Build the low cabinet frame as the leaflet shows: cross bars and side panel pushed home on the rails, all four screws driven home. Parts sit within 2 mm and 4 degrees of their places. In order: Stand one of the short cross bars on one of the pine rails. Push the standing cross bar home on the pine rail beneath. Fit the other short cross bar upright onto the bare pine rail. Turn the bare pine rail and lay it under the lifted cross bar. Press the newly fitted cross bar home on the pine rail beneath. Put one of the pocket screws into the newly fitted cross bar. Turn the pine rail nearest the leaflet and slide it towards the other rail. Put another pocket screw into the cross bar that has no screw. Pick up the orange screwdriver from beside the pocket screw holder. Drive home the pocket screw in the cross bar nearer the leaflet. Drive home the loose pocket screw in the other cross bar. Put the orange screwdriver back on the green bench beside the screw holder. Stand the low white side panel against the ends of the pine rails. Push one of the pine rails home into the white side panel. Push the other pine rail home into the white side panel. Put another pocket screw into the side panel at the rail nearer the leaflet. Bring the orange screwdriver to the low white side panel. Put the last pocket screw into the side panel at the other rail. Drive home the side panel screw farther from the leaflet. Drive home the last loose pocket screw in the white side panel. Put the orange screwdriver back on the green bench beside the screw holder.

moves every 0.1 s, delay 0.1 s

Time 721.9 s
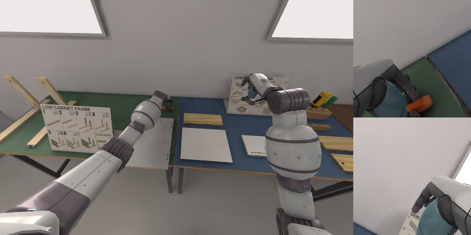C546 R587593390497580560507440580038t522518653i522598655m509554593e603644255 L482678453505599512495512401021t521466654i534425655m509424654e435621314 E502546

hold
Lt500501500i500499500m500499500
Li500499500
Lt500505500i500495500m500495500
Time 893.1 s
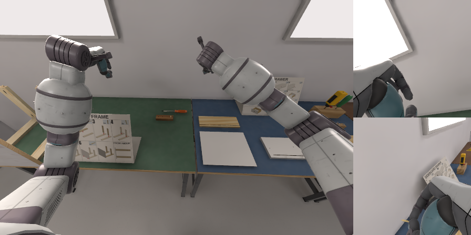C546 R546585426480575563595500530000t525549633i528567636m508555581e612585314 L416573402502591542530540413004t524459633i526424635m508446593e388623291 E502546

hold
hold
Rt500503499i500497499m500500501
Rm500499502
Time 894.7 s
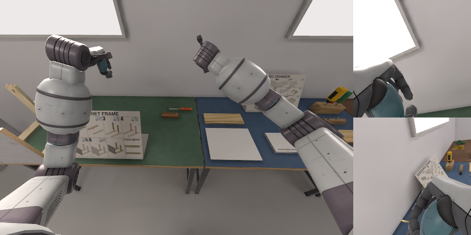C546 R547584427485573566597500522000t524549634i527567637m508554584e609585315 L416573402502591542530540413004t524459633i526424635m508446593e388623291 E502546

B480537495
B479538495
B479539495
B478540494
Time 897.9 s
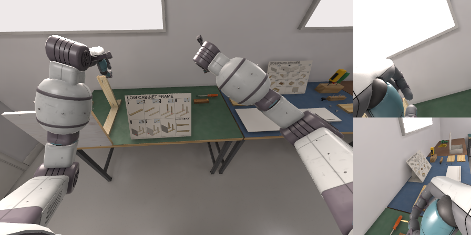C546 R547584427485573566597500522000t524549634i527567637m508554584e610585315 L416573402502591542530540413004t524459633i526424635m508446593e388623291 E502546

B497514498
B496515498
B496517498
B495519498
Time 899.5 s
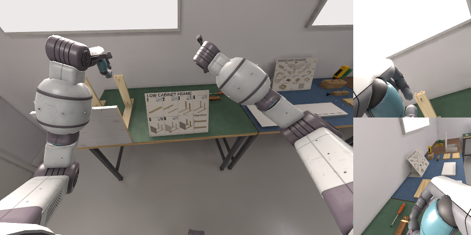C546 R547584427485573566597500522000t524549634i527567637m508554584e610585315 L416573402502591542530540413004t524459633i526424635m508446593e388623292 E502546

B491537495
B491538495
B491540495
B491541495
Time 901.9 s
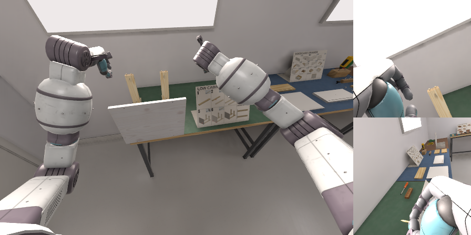C546 R547584427485573566597500522000t524549634i527567637m508554584e610585315 L416573402502591542530540413004t524459633i526424635m508446593e388623291 E502546

B491540495
B491539495
B491538495
B491537495
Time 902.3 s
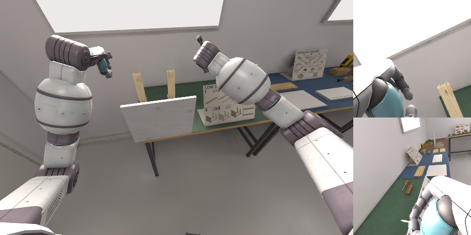C546 R547584427485573566597500522000t524549634i527567637m508554584e610585315 L416573402502591542530540413004t524459633i526424635m508446593e388623292 E502546

B492536495
B492535496
B492533496
B492532496
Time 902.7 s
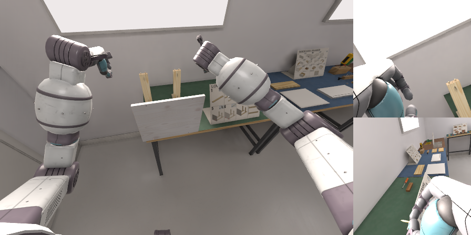C546 R547584427485573566597500522000t524549634i527567637m508554584e610585315 L416573402502591542530540413004t524459633i526424635m508446593e388623292 E502546

B493531496
B493530496
B493528496
B494526497
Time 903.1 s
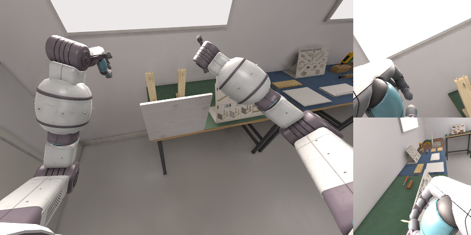C546 R547584427485573566597500522000t524549634i527567637m508554584e610585315 L416573402502591542530540413004t524459633i526424635m508446593e388623292 E502546

B494525497
B494523497
B495522497
B496520498
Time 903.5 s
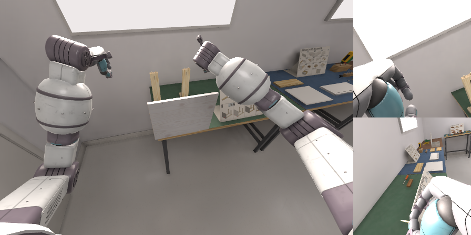C546 R547584427485573566598500522000t524549634i527567637m508554584e610585315 L416573402502591542530540413004t524459633i526424635m508446593e388623291 E502546

B496518498
B496516498
B496515498
B497513498
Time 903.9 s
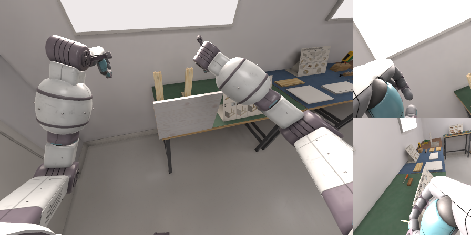C546 R547584427485573566597500522000t524549634i527567637m508554584e610585315 L416573402502591542530540413004t524459633i526424635m508446593e388623291 E502546

B497511498
B498509499
B498507499
B499505500
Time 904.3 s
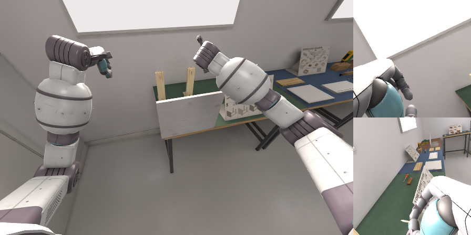C546 R547584427485573566597500522000t524549634i527567637m508554584e610585315 L416573402502591542530540413004t524459633i526424635m508446593e388623292 E502546

B499503500
hold
hold
hold
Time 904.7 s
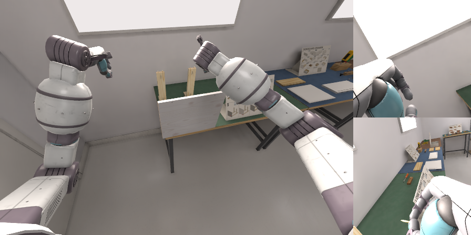C546 R547584427485573566597500522000t524549634i527567637m508554584e610585315 L416573402502591542530540413004t524459633i526424635m508446593e388623291 E502546

Lt500501501i500499502
Lt500507508i498489512m499499510
Lt500526519i501470520m498487537
Lt500544519i505455516m499452557
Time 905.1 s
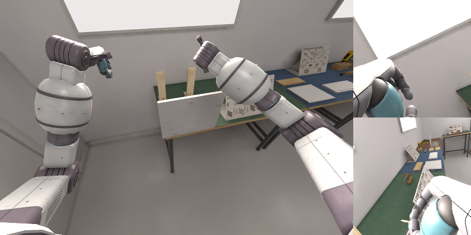C546 R547584427485573566597500522000t524549634i527567637m508554584e610585315 L416573402502591542530540413006t524461635i526422639m508446595e388623291 E502546

Lt500543511i505462507m500436550
Lt498530501i507476499m502444525
Lt497515497i504490498m502464505
Lm502483499
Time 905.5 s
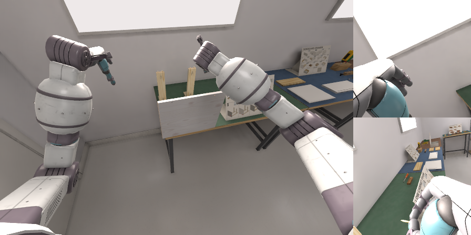C546 R547584427485573566597500522000t524549634i527567637m508554584e610585315 L416573402502591542530540413107t524508654i530374655m507387655e388623291 E502546

Lm501491499
L500501499
L499509494499503503500
L497520488497506506500
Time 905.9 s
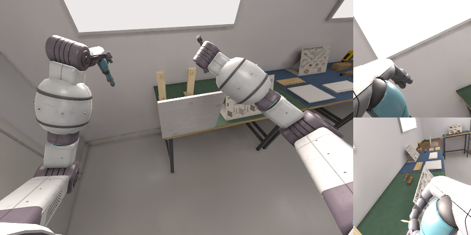C546 R547584427485573566597500522000t524549634i527567637m508554584e610585315 L416573402502591542530540413119t521514652i533371654m509370654e388623291 E502546

L496534480496510510500
L495543475495514513500
L496549471494516515500
L498550471493517515500
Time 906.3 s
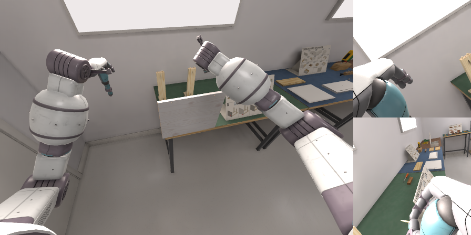C546 R547584427485573566597500522000t524549634i527567637m508554584e610585315 L414586395495592538514538409119t521514652i533370654m509370654e380626279 E502546

L501551471493518515500
L504551472493519514500
L506551472493520514500
L508550472493520513500
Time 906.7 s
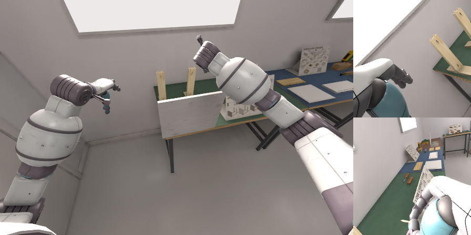C546 R547584427485573566597500522000t524549634i527567637m508554584e610585315 L414606383483593532484530406119t521514652i533370654m509370654e369627260 E502546

L511550472493521512500
L514550472493521511500
L518549473493521511500
L521547473493521510500
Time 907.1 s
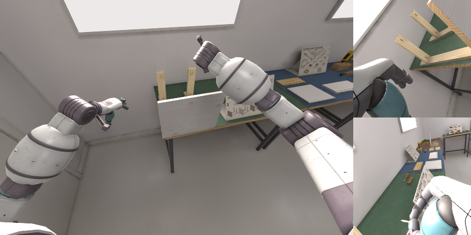C546 R547584427485573566597500522000t524549634i527567637m508554584e610585315 L418626371475592530453516413119t521514652i533370654m509370654e360623246 E502546

L525545473494521507500
L529543473495521505500
L533540474496520504500
L536537476498519502500
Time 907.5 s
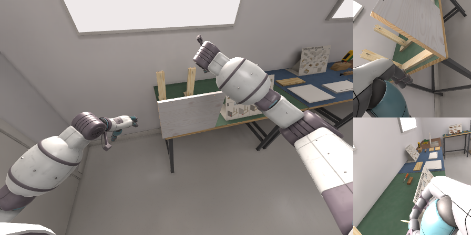C546 R547584427485573566597500522000t524549634i527567637m508554584e610585315 L427644360473591531429502430119t521514652i533370654m509370654e355619239 E502546

L541534478499518500500e507509494
L545531480500517499500
L549527484502515498500
L550524487504513497500
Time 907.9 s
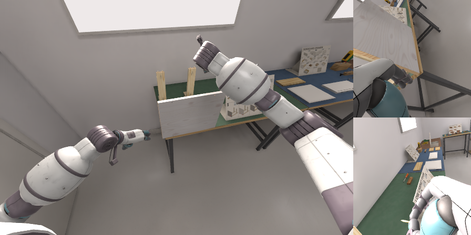C546 R547584427485573566598500522000t524549634i527567637m508554584e610585315 L443658351479591535413500450119t521514652i533370654m509370654e357622237 E502546

L552520491506511497500
L554517495507509497500
L555514500508508498500e535530501
L556512503509507498500e539531503
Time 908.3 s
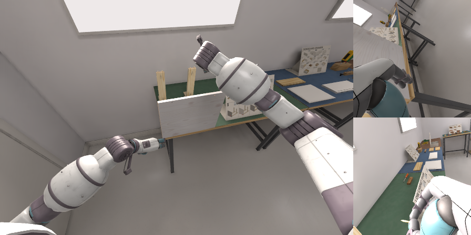C546 R547584427485573566598500522000t524549634i527567637m508554584e610585315 L465667348488589545407505465119t521514652i533370654m509370654e366631238 E502546

L556509508510506499500e543530506
L556508512510505501500e545529510
L555505516510504502500
L555505518510503503500
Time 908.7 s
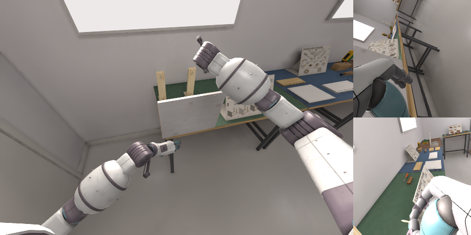C546 R547584427485573566598500522000t524549634i527567637m508554584e610585315 L487670351493582557404510474119t521514652i533370654m509370654e383643240 E502546

L554504521510503504500
L553503524510502505500
L551502527509502506500
L550502527508502507500
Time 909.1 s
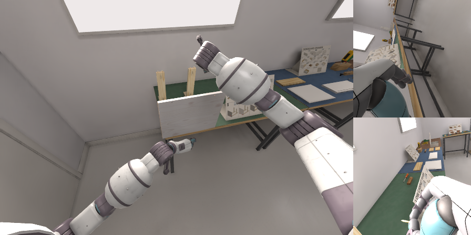C546 R547584427485573566598500522000t524549634i527567637m508554584e610585315 L509672359491573567403508479119t521514652i533370654m509370654e404652247 E502546

L542501525507502506500
L532501520506501505500
L517500512503501503500
L506500504
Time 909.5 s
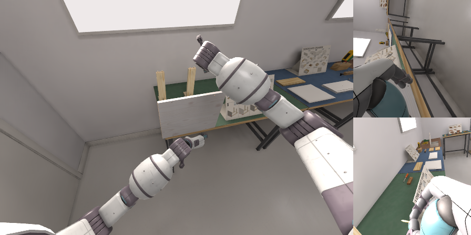C546 R547584427485573566598500522000t524549633i527567637m508554584e610585315 L526672369487565575402501481119t521514652i533370654m509370654e421655256 E502546

hold
hold
hold
L497498514500499500500
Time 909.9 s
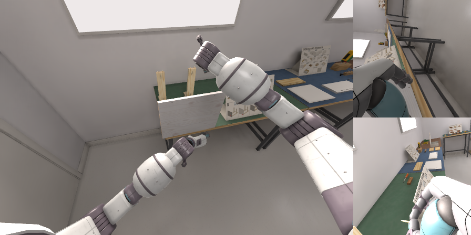C546 R547584427485573566597500522000t524549634i527567637m508554584e610585315 L528672370486565575402500482119t521514652i533370654m509370654e423655258 E502546

L494497526500498500500
L493497529500498500500
L494500522
L495500516
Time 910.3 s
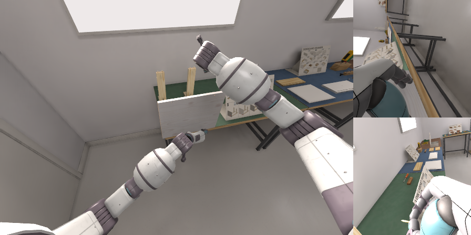C546 R547584427485573566598500522000t524549633i527567637m508554584e610585315 L526671378485564575402500480119t521514652i533370654m509370654e423653263 E502546

L495499513
L496499512
L497500512
L496500515
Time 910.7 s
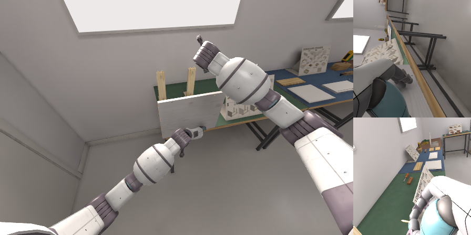C546 R547584427485573566597500522000t524549634i527567637m508554584e610585315 L525671384485565575402500480119t521514652i533370654m510370654e423652267 E502546

L495500518m498500501
L494500522
L493500524m497500501
L492500527t499499500
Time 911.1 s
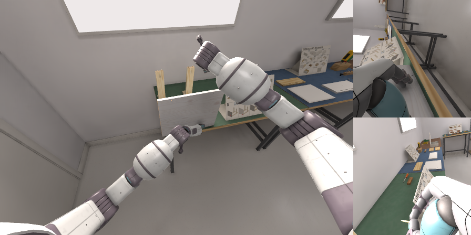C546 R547584427485573566598500522000t524549634i527567637m508554584e610585315 L523671390485565575402500480119t522514652i533370654m510370655e422650272 E502546

L492500529m498500500e500492517
L492500530e500491518
L492500530500501500500e499490519
L492500530m499501500e498488519
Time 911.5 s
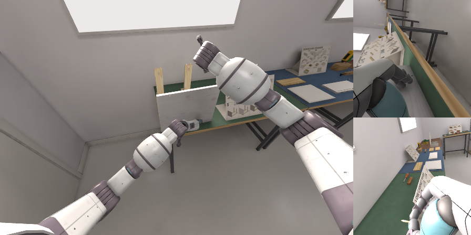C546 R547584427485573566598500522000t524549634i527567637m508554584e610585315 L521671400485565575402500480119t522514652i533370654m509369655e423646279 E502546

L491500530t498499500
L491500530
L492501529t497499500
L492500527m499502500
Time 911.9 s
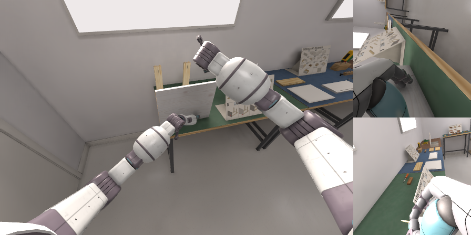C546 R547584427485573566598500522000t524549634i527567637m508554584e610585315 L518671412485565575402500481119t523514651i533370654m509369654e423642287 E502546

L493500526t497498500
L494500523500501500500
L495500520
L495500515m500501500
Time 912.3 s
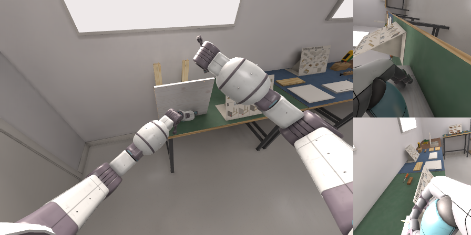C546 R547584427485573566598500522000t524549633i527567637m508554584e610585315 L515671422485565575402500481119t522514651i533370654m508370654e423637293 E502546

L496500512t498497500
L497500508t498497500
L499500506t498494501
Lt499494502
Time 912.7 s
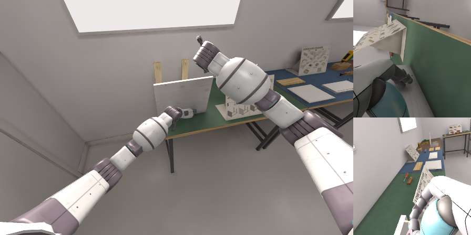C546 R547584427485573566598500522000t524549633i527567637m508554584e610585315 L514671427486565575402500481119t521513651i533370654m509370654e423635297 E502546

hold
hold
Lm500501501
Lt498498500
